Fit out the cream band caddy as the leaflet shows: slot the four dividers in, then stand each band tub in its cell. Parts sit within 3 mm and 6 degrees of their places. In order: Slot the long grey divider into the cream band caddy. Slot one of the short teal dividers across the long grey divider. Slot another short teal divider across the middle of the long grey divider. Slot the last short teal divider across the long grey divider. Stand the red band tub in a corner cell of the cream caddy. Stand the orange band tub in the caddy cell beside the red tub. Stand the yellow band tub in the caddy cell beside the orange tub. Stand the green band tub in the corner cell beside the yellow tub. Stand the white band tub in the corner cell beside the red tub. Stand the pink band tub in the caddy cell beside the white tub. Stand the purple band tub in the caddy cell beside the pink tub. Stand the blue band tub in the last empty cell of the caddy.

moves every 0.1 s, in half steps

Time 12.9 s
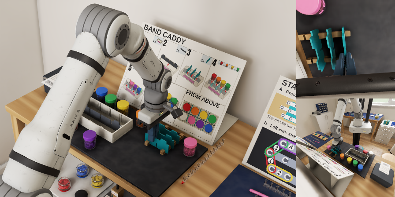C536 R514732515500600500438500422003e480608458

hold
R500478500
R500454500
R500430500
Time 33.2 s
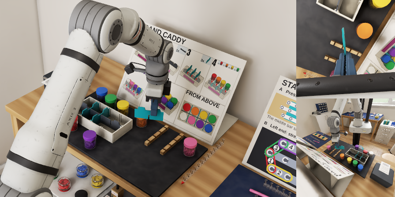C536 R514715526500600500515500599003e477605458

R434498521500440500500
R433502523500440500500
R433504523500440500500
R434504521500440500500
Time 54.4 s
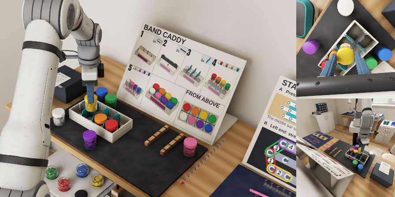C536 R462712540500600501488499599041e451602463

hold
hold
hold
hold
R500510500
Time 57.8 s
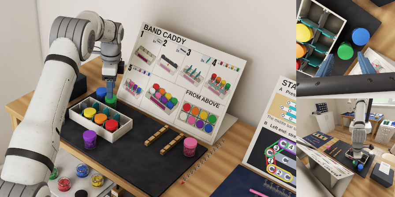C536 R477721563500600500505500600055e460625480

R499528499
R500530500
R500520500501500499476
R500510500
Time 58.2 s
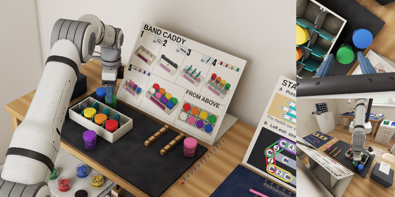C536 R477727563500600501505499600055e460627481

hold
R500502500
hold
hold
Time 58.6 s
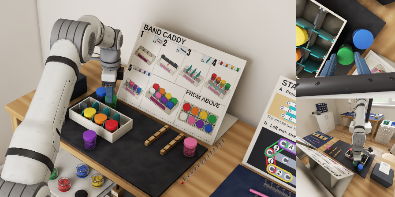C536 R477727563500600501505499600041e460627481

hold
hold
R500478500
R501454499
R500426500
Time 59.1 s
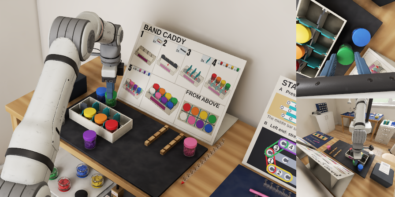C536 R477721563500600501505499600041e460625480

R497416497
R484434491500496500500
R468464479499492501500
R445484466499490501500
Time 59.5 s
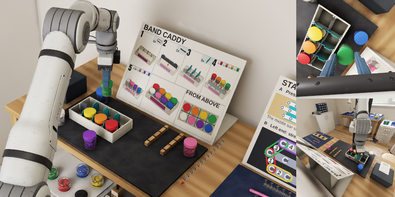C536 R472710560500600501501499600041e457618475

R427490455500488500500
R416498450500484500500
R419506450500484500500
R436514460500488500500
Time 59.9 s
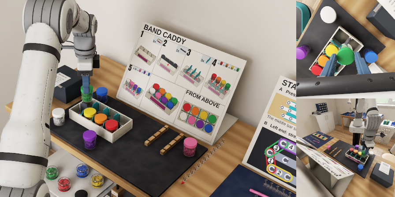C536 R457710551500600501492499600041e449608469

R455516472500492500500
R477510487
R493504496499498501500
hold
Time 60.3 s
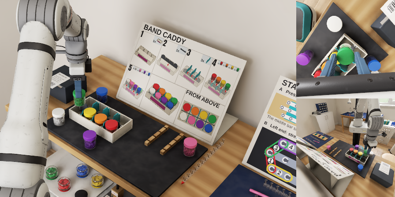C536 R451712548500600501488499599041e446606467

hold
R499510499
R499522499
R500534500
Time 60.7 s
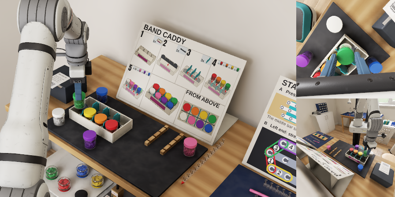C536 R451715547500600501488499599041e447607468

R500540500
R500544500
R500544500
R500534500
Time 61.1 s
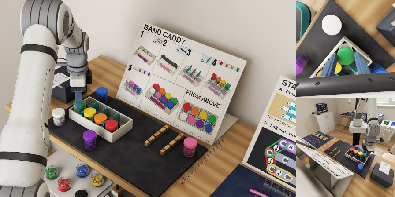C536 R451724548500600501488499599041e447611471

R500522500500500500510
R500510500500500500505
hold
hold
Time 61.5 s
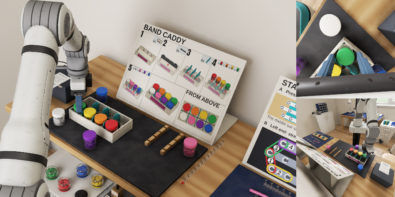C536 R451726548500600501488499599051e447613473

hold
hold
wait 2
R499482499
R496468496500500500510
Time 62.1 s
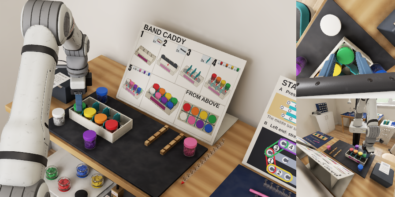C536 R451724548500600501488499599046e447612472

R467462483
R438470470
R421490462
R426510462
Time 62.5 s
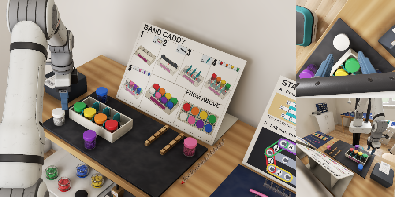C536 R438720541500600501488499599056e441606467

R454512477500500500500
hold
R499500499
hold
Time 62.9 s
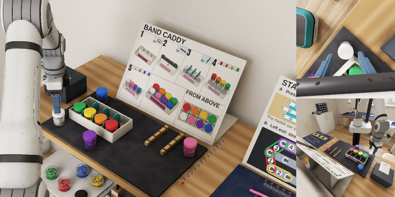C536 R434721539500600501488499599056e438605466

R500502500
R500514500
R500528500
R500530500
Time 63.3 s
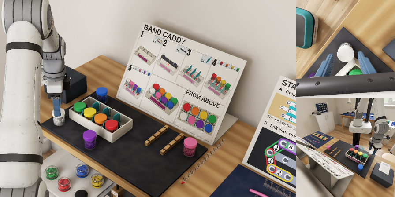C536 R434725539500600501488499599056e438606467

R500520500500500500476
R500510500
R500506500
hold
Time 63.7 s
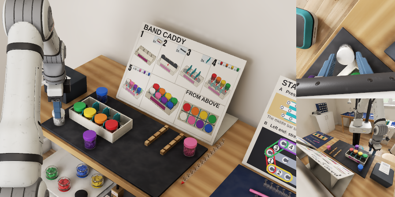C536 R434728540500600501488499599043e438608469

hold
hold
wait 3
R500478500
R501452499
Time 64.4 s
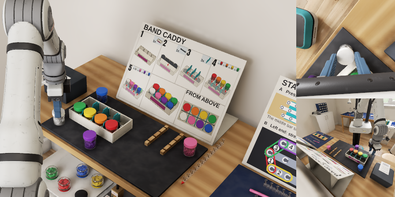C536 R434726540500600501488499599041e438607468

R501426499
R503418497
R518438498
R539468495
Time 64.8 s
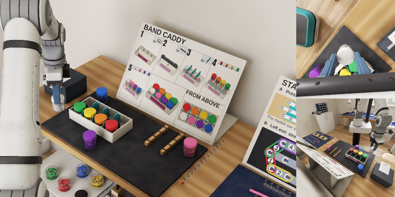C536 R436711539500600501488499599041e439601462

R568486494
R592490492
R604492490
R604496490
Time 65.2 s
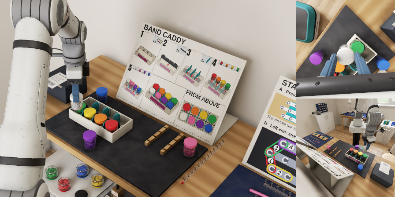C536 R453709538499600501488499599041e447599460

R603500491
R603504491
R604508490
R600510491
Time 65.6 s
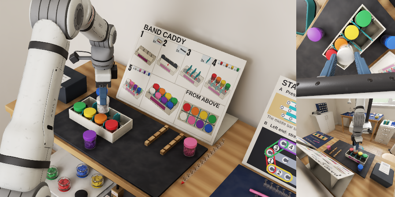C536 R475710536500600501488499599041e458600460

R580512492
R555514493
R527508497
R508502500
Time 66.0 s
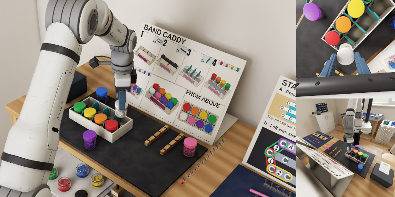C536 R488712535500600501488499599041e464603460

hold
hold
R500510500
R500522500
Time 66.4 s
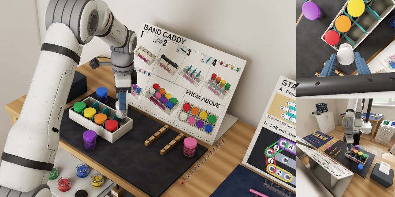C536 R488714535500600501488499599041e464603461

R500534500
R500540500
R499544499
R499544499
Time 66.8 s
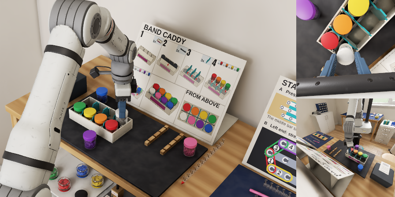C536 R488721535500600501488499599041e465607464

R500534500
R500522500500500500510
R500510500500500500505
hold
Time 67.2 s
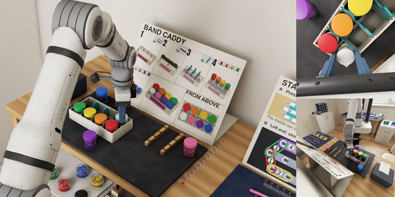C536 R488726535500600501488499599047e466609466

hold
hold
hold
R500486500
R503470497500500500509
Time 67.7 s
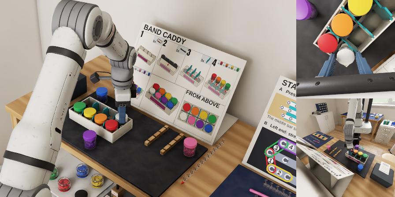C536 R488726535500600500488500599046e465609466

R517468491
R533478482
R558486472
R580488463
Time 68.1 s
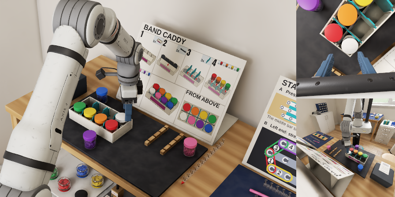C536 R495721531500600501488499599055e468606462

R592490456
R592494456
R589496457500500500500
R589498457
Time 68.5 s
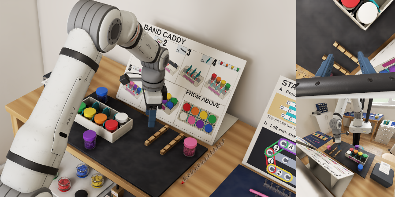C536 R511719524500600501488499599055e477605457

R592502456
R592504456
R592506456
R586508457
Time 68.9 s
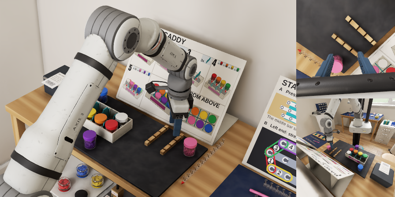C536 R533720513500600501488499599055e487607453

R568512467
R547512478
R524506489
hold
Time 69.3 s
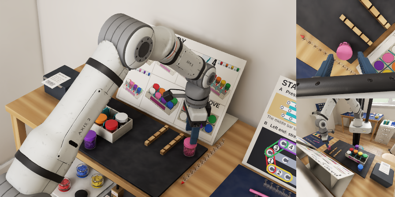C536 R544722508500600501488499599055e493610451

hold
hold
R500514500
R500528497
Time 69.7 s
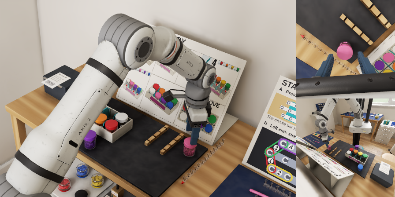C536 R544723508500600501488499599055e493610451

R500530497
R500520500500500500476
R500510500
hold
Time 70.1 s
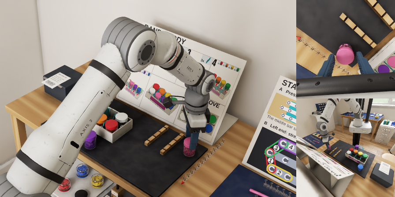C536 R544727508500600501488499599050e495613453

hold
R500500500
hold
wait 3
R500478500
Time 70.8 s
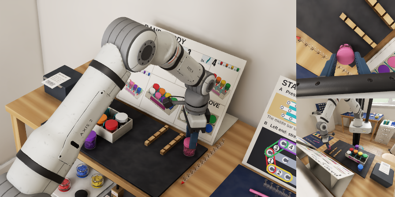C536 R544728508500600500488500599041e495613453

R500454500
R501428499
R497418500
R483438506
